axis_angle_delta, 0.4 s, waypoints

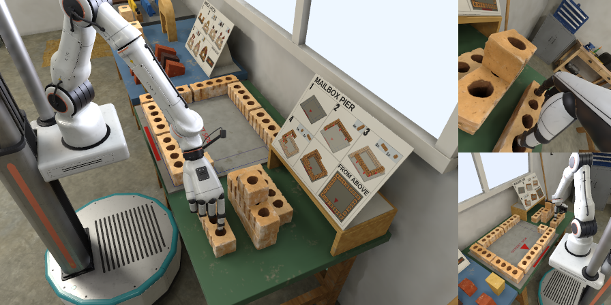R 380 -430 84, -1 1 -100, -1 -100 -1, 79, tips 22 -2 177, 22 135 178, 9 62 105, -14 57 94, -31 56 84. Base. Camera 167 -1084 961, 29 68 -67, 92 -40 -1

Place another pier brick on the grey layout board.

position: 0.0 0.0 -1.6; rotation: -0.91 -0.41 -0.07 0.2; gripper: 6.7; thumb: 0.0 0.6 0.0; index: 0.0 -0.6 0.1; middle: 0.0 0.0 -0.4; ring: 0.0 0.1 -0.4; little: 0.1 0.0 -0.3
